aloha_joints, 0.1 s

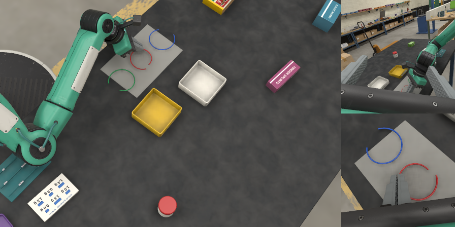R joints 40 23 -60 110 -160 83 47, 588 -25 25, 57 19 -80, 31 -95 0, 2. L joints 37 22 3 102 109 -91 116, 572 196 347, 2 -100 -7, -92 0 -39, 110. Torso joints 636. Camera 575 -796 1235, 9 41 -91, 100 1 10
[0.648, 0.392, 0.061, 1.783, 1.902, -1.583, 2.030, 1.00, 0.700, 0.402, -1.055, 1.925, -2.792, 1.440, 0.827, 0.02, 0.636]

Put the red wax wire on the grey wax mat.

[0.647, 0.392, 0.061, 1.782, 1.902, -1.583, 2.030, 1.00, 0.693, 0.403, -1.058, 1.918, -2.798, 1.428, 0.827, 0.03, 0.636]
